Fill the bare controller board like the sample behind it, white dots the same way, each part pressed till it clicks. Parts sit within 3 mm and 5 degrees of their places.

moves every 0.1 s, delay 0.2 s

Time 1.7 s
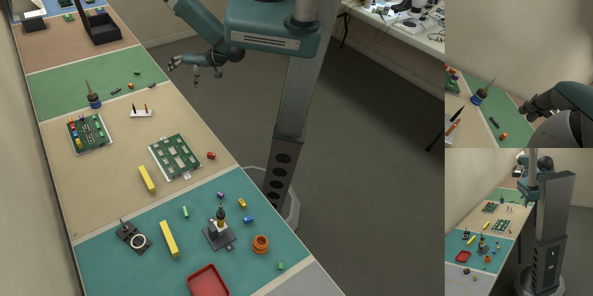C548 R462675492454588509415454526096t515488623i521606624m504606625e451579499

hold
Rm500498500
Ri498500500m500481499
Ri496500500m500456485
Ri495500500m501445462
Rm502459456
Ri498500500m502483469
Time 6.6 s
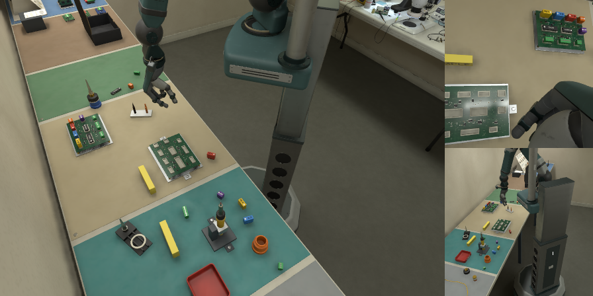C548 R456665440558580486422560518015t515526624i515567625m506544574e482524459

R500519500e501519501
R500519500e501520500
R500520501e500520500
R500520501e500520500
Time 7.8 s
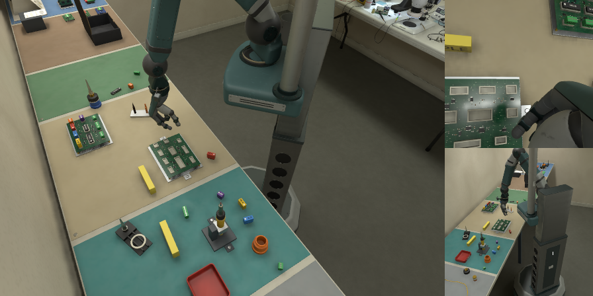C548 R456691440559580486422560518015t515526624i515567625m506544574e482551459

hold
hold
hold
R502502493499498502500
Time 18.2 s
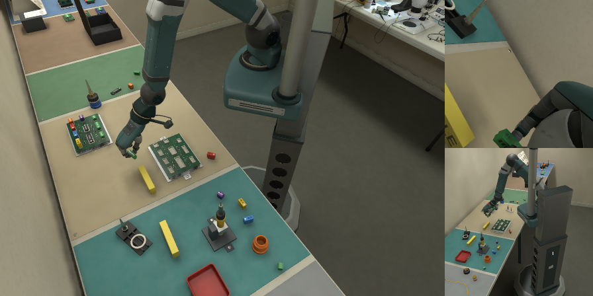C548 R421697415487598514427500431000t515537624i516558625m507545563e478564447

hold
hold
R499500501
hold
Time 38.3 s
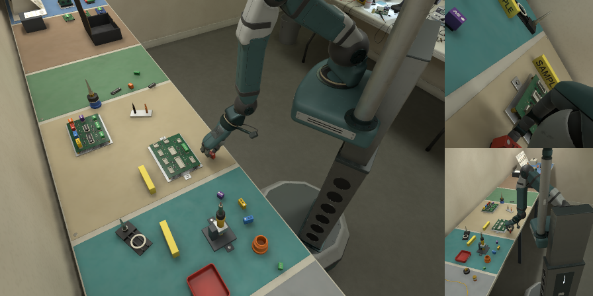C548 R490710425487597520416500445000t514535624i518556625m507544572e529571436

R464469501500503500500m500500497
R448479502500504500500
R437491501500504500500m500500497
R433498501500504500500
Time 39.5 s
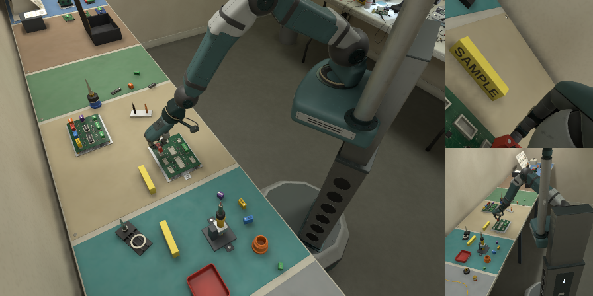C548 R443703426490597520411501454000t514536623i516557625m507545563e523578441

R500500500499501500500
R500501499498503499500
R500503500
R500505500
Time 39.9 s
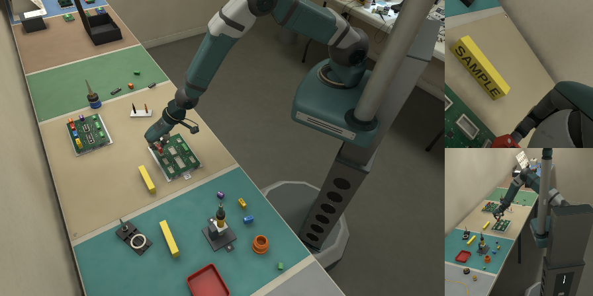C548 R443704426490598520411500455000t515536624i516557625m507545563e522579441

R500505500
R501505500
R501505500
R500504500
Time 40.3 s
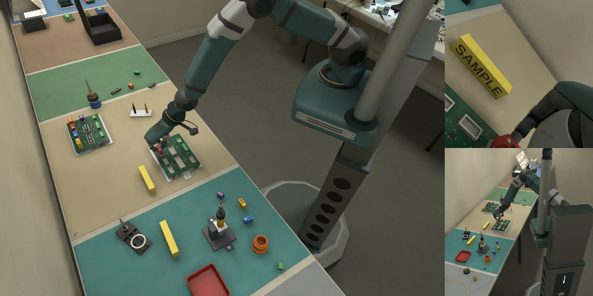C548 R443705426491598519410500456000t515536624i516557625m507545563e522580441

hold
R500503500
hold
hold
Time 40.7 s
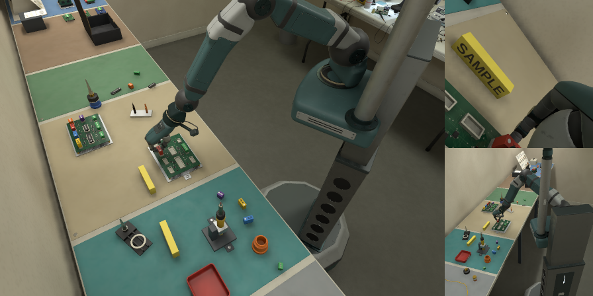C548 R443706426491598519410500456000t515535624i516557625m507545563e521581441

R500508500t507537480i508463477
R500513500t508539478i509462475
R501517500i509462475
R501521500t507540478i509462475
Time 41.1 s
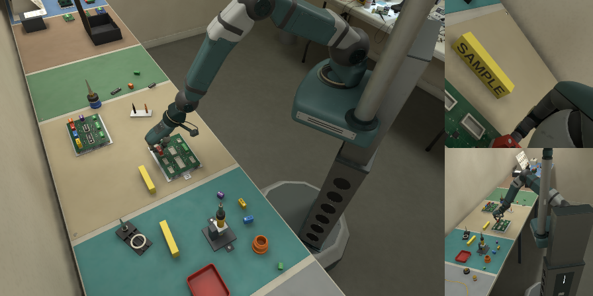C548 R443707426490598519410499456000t514536623i516556625m507545563e521582441

R500521500
R500519500
R500509500
R501500500
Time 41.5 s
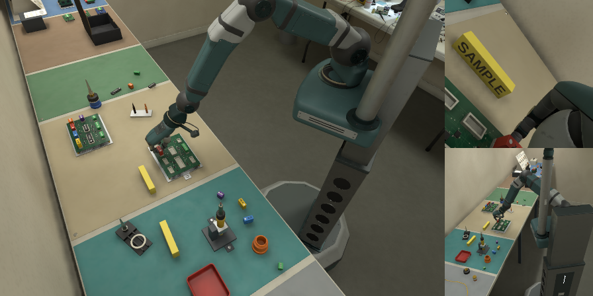C548 R443707426489598518410499456000t514535623i516555624m507545563e520583441

R501499500
hold
hold
hold
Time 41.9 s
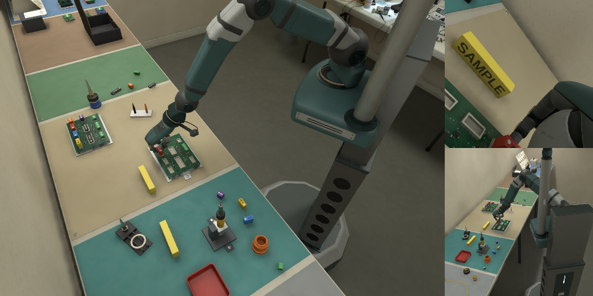C548 R443707426491598519410500456001t514535624i516555625m507545563e521581441

Rt503522491i504479490
Rt500501500i500499500
R500500500t500498500i500502500
Rt500496500i499504500
Rt500491500i499509500m500500502
Rt501491500i499511500m500497504
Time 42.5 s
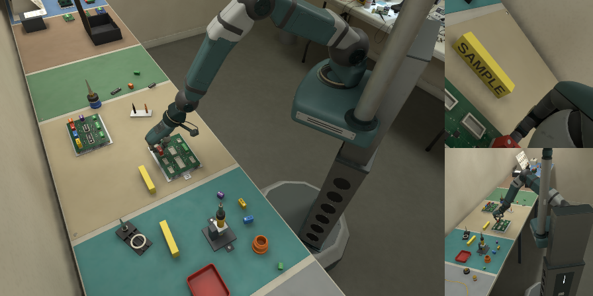C548 R443707426491598519410500456004t514533624i516558625m507545563e521581441

Rt501495500i500507500m500500505
Rt501500500m500498505
R500494500m499500506
R500484500m500500503
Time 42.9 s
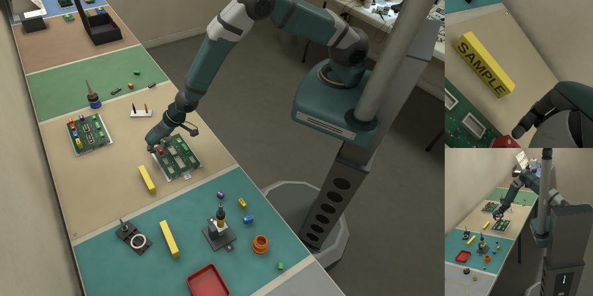C548 R443707426491598519410500456016t515524624i515568625m507543566e521582441

R502469499499502499500m500500502
R504454498496505498500m500500502
R509452495492511496500
R516463491486519492500m500500502
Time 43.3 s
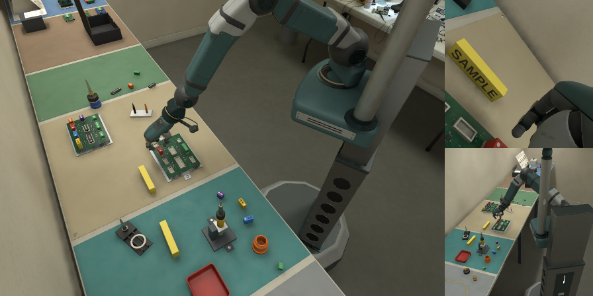C548 R444700426492598518410500457015t515526624i516568625m507543571e524576441

R520477488482525489500m500501502
R521486487481528488500
R522492486482529488500
R524495486483529488500
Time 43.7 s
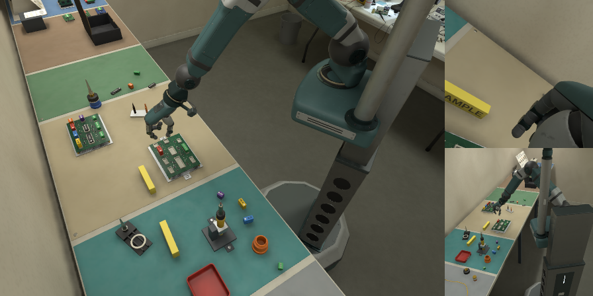C548 R450684421504600500402504481015t515526624i516568625m507543573e533564442

R524498486484530488500
R524499486485530488500
R525500485486530488500
R526501484487531488500
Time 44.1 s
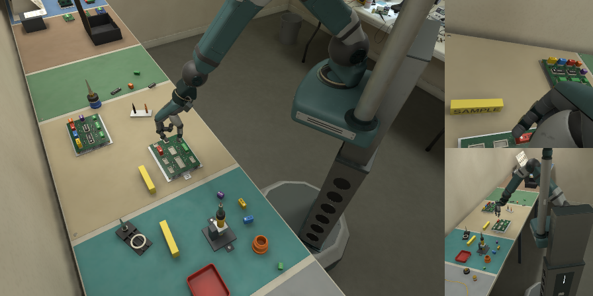C548 R460681414514594470405521521015t515526624i516568625m506544574e538560441

R527501484488532488500
R527501484489532488500
R528501483490532488500
R529501482491532488500
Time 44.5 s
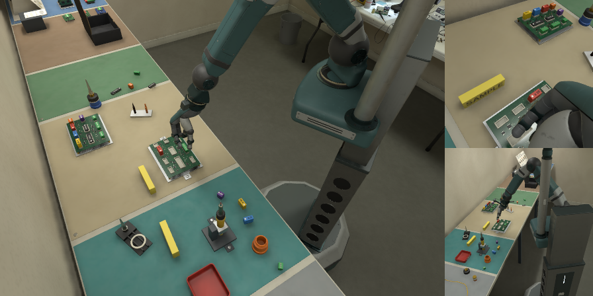C548 R471681407511583446428544554015t515526624i516568625m506544574e542557438

R530501481493532488500
R530501481494533487500
R531503480496533488500
R531506479497533488500
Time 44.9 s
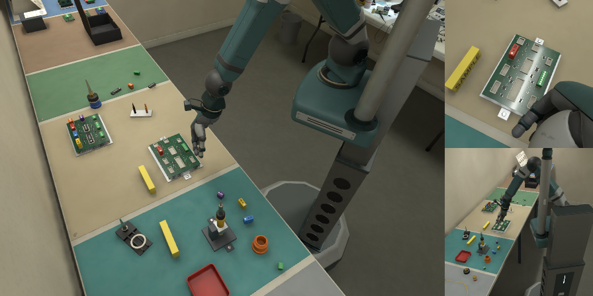C548 R483681399495575434468562572015t515526624i516568625m506544574e547554434

R531512478499533489500
R531519477501533490500
R529529479502530491500
R525539482503526493500
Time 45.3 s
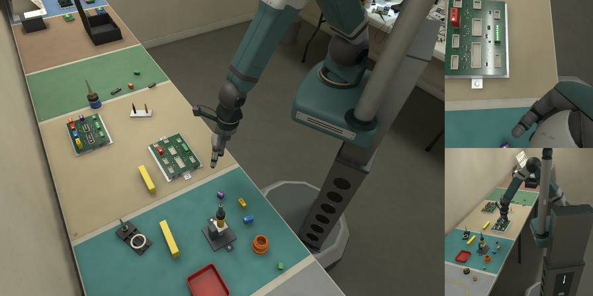C548 R495684390475574438516567573015t515526624i516568625m506544574e551554427

R517541488503518495500
R509534494502509498500
R503521498
R501509500500501500500
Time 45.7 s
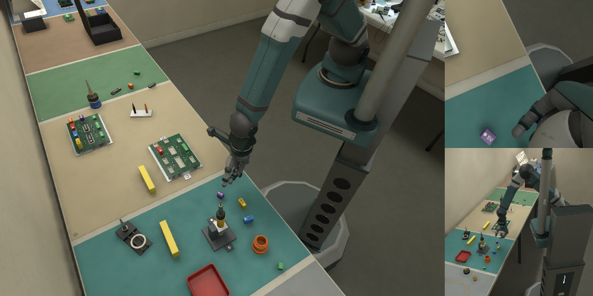C548 R505699383463580452549561563015t515526624i516568625m506544574e547563415

hold
hold
hold
Rt504482501i505489501m499497490
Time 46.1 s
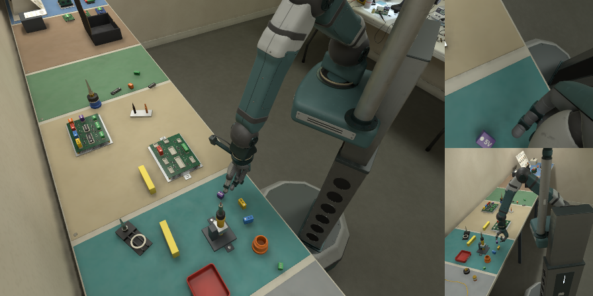C548 R506705383462580454551560561015t515526624i516568625m506544574e545567412

Rt504479500i505479493
Ri503479493m499497492
Ri500485493
Rt501497500i500489492
hold
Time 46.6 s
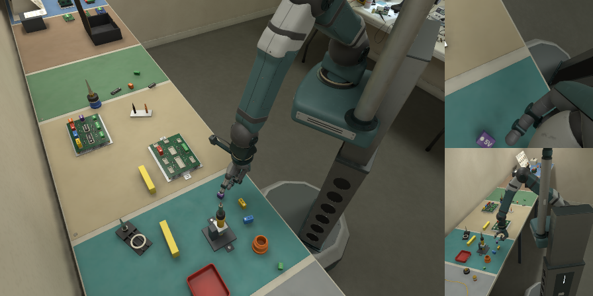C548 R506705383462580454551560561022t519508624i520549620m506541565e545567412

Ri500495494
Ri500497496
hold
hold
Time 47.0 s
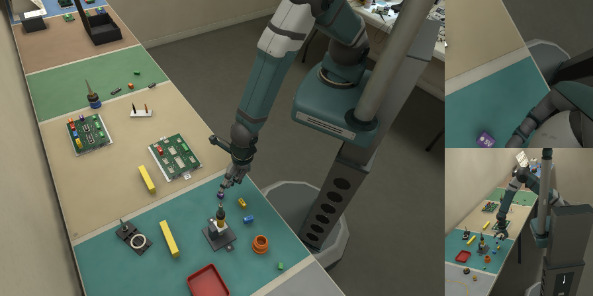C548 R506705383462580454551560561020t520505624i520538612m505540564e545567412

R497506503500499500500
R494513505500497500500t500501500
R492520506500497500500
R492524507500497500500
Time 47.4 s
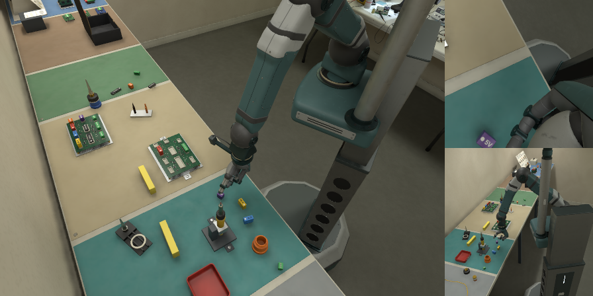C548 R506706383462580454551560562019t520505624i520536610m505540564e544567412

R495521505
R498514502
R501507501
R501502500
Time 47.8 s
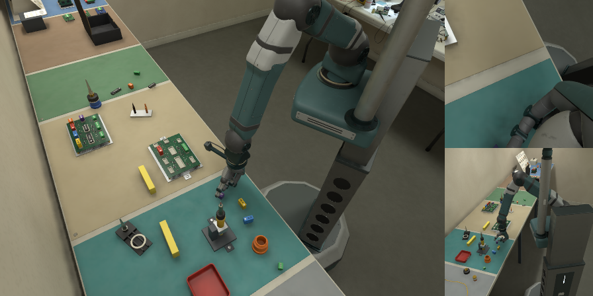C548 R503715385464580452549560564018t520505624i520536610m505540564e539574411

hold
hold
Rt498507500
Rt497506500
Rt498506500
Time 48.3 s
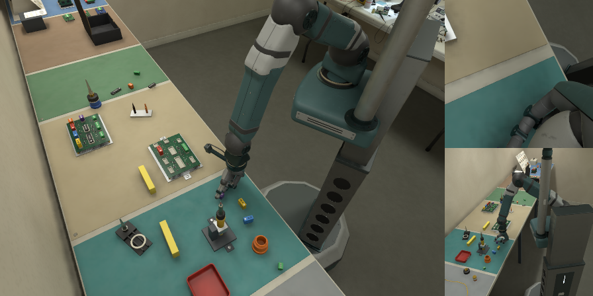C548 R503717386464580452549560564018t520505624i520536610m505540564e538576411

Rt499506500
hold
Rt501505500
hold
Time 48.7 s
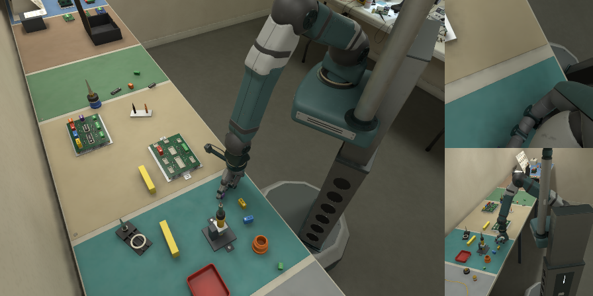C548 R503716385464580452549560564013t517511625i520537610m505540564e538576411

Ri500499499
Rt501504500
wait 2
R499500501500495500500
R498500502500490500500
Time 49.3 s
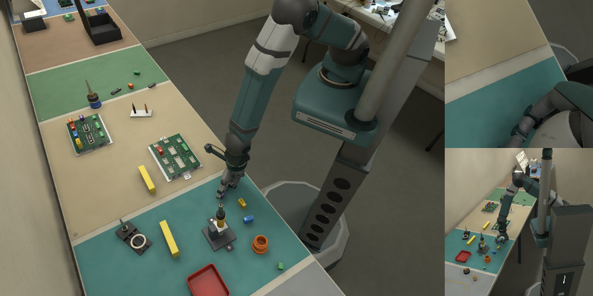C548 R503716385464580452548560564013t518511625i520537610m505540564e538576411

R497501503500484500500
R496501503500479500500
R495500503500474500500
R493500503500470500500
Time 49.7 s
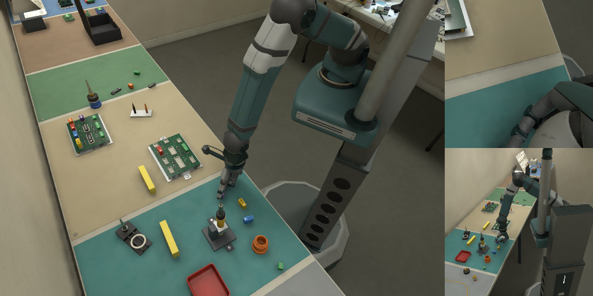C548 R502717386473580446536560571013t518511625i520537609m505540564e537576412

R493501503500469500500
R493501502500469500500
R493500501500469500500
R492500500500469500500
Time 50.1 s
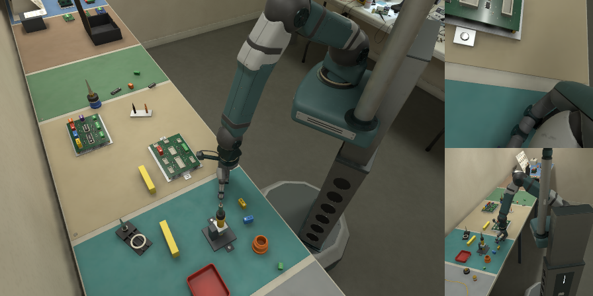C548 R500717387498580440503560580013t518510625i520537609m505540564e535576415

R492501498500469500500
R493501498500470500500
R494500498500470500500
R494500497500469500500
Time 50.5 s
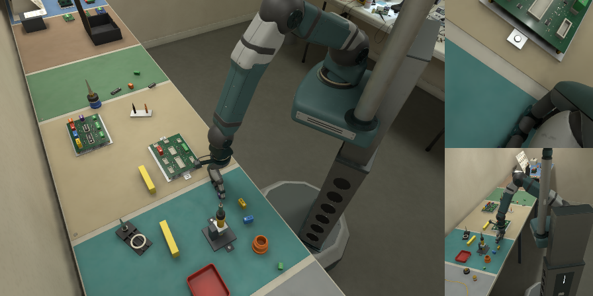C548 R498717387525580445467560573013t518510625i520537609m505540564e532578417

R494500496500469500500
R495500495500469500500
R495500494500469501500
R496500494500469501500
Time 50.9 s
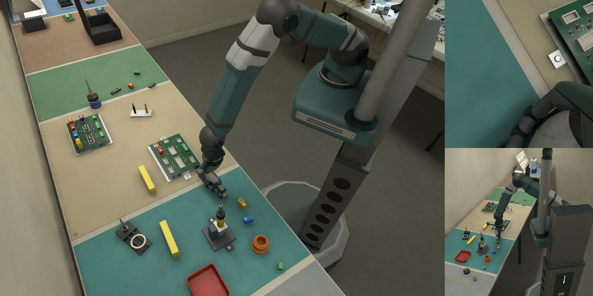C548 R496717386547580462438560551013t518511625i520537609m505540564e531581417

R497501493500469500500
R497501493500469500500
R498500493500469500500
R499500493500469500500
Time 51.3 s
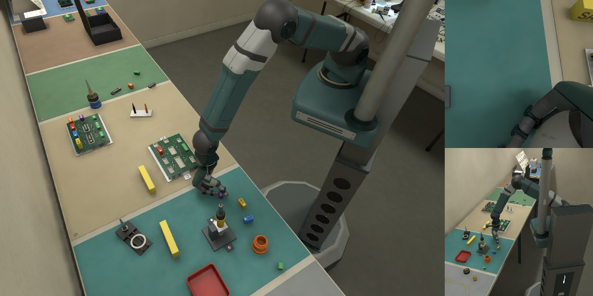C548 R495717384559580487422560517013t518511625i520537609m505540564e530583415

R500500493500470500500
R501500493500470500500
R502500493500469500500
R502500493500469501500
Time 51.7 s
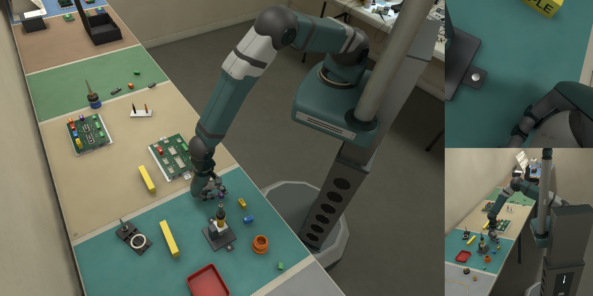C548 R495716382559580515423561481013t518511625i520537609m505540564e530586413

R503501494500469501500
R504501494500470500500
R504500495500473500500
R504500496500476500500
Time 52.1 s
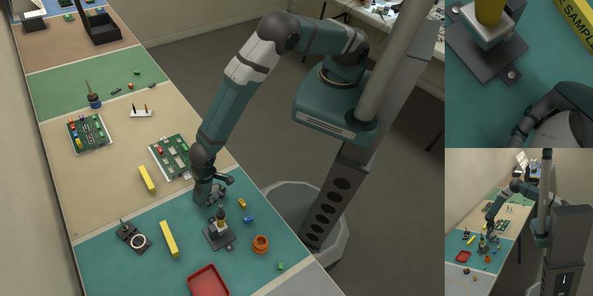C548 R495717380546580539439560448013t518511625i520537609m505540564e531588410

R503500497500482500500
R502500498500488500500
R501500499500494500500
hold
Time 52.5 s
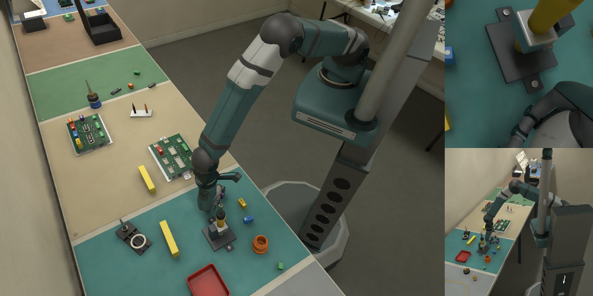C548 R496717379531580551459560432013t518511625i520537609m505540564e533588407

hold
Rt502494499
Ri500499500
Rt502494500
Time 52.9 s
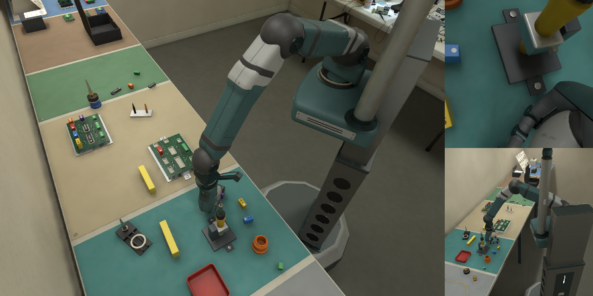C548 R496716379530580553461560430013t518511625i520537609m505540564e533588407

Rt500495500
R500500501t501497500
Rt500499500i500501500
Rt500501500
Rt499502500
hold
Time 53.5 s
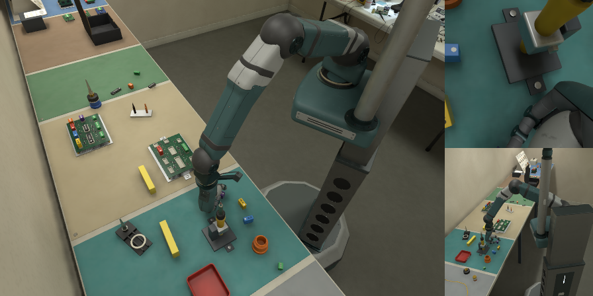C548 R496717379530580552461560430020t520503624i520537609m505540564e533588407

hold
R500493500t495514500i495531516m501504510
R500486499
R500480499t497513500
R500477500t499511500m500501503
R501483501499499501500t500503500i500497500m500500501
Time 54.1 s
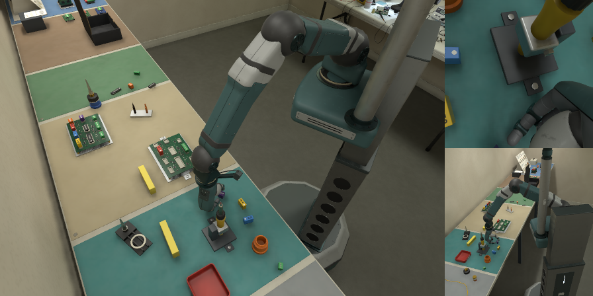C548 R496714379530580552461560431022t516514624i517559623m506543571e533586408

R501491501497499503500t501516497i502483495m500500498
R502496502495499507500t500506499i500496499m499500500
R504498503492499511500t500502500i499507501m500500501
R506498505488498515500
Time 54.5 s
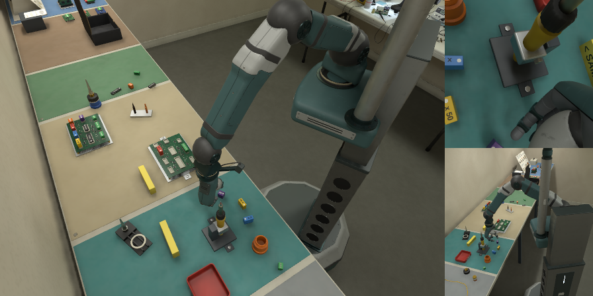C548 R496707379527581551460558429013t515524624i516561624m506544574e536580409

R507498506486498519500t500497501
R507499507486498520500
R507499507486498520500
R506499506487498518500
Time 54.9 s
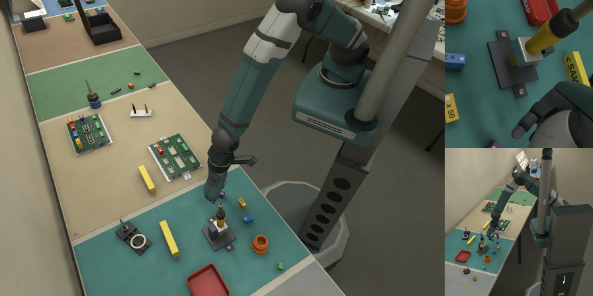C548 R498707380507592538452536420014t515527624i515567625m506544575e540571413

R505501505489498516500
R503507503492499512500
R502513502495499507500
R501513501498500503500
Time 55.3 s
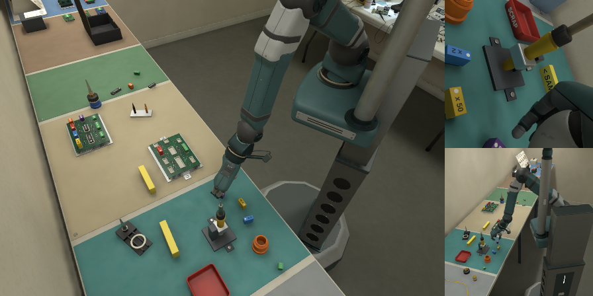C548 R499707382481596520448507415015t515526624i515568625m506544575e542569414

R501510500499500501500
R500505500
R500502500
hold
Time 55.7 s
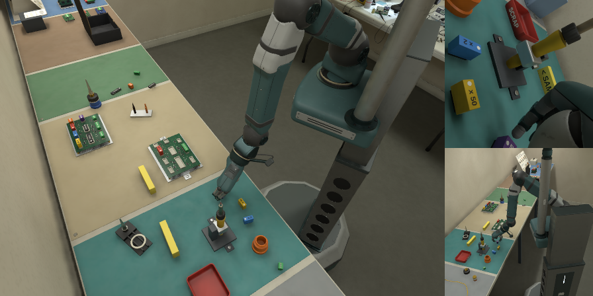C548 R500711383474595515448500415015t515526624i515568625m506544575e539574412

hold
Rt500505500i500496500
hold
Rt500505500i500495500
Rt500504500i501495500
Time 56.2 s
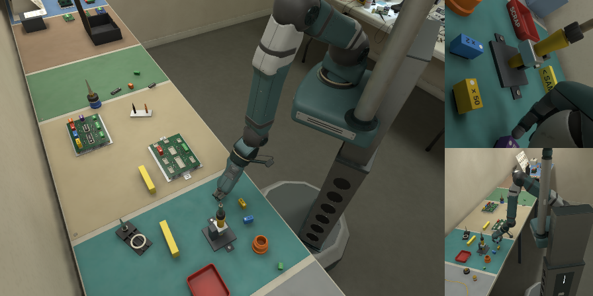C548 R500712382474595515448500414012t515528624i515566625m506544575e539574412

Rt500504500i501495500
Rt500504500i501495500
Rt500504499i500495499
Rt501516495i502484494m500500497
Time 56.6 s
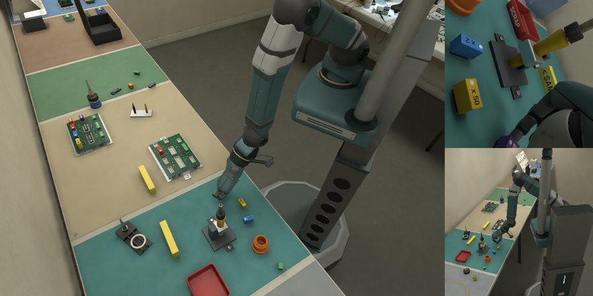C548 R500712382474595515448500414005t515532624i516561626m506544575e539574412

Rt503527488i505474487
Rt504530486i506471485m500500497
R500499500t504531486i506471485m500500497
R500492500m500500497
